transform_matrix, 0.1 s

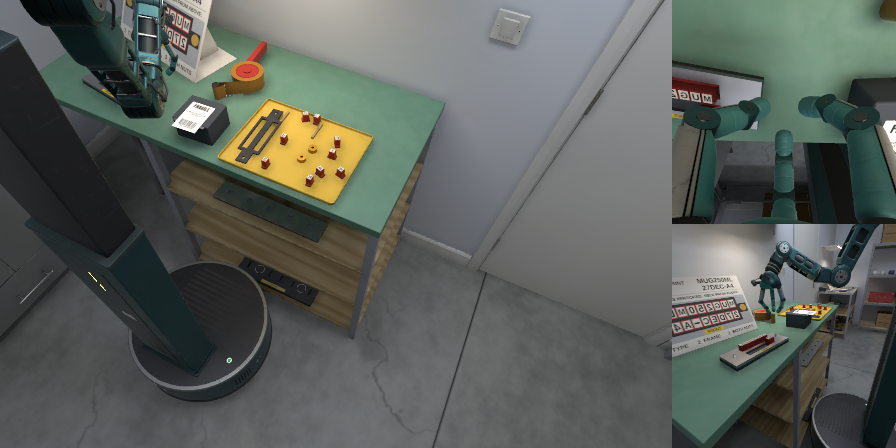R 419 251 1019, -6 1 -100, -47 -88 2, 31, tips 0 -24 152, 21 12 153, -21 12 153. Base. Camera -354 -683 1836, 52 21 -82, 44 -90 5
matrix: 0.883 -0.466 -0.060 0.419 -0.467 -0.884 0.006 0.251 -0.056 0.023 -0.998 1.019; gripper: 0.031; thumb: 0.000 -0.024 0.152; index: 0.021 0.012 0.153; middle: -0.021 0.012 0.153
base: 0.000 0.000 0.000

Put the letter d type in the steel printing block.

matrix: 0.813 -0.577 -0.076 0.442 -0.579 -0.815 -0.012 0.190 -0.055 0.054 -0.997 1.023; gripper: 0.032; middle: -0.021 0.012 0.152
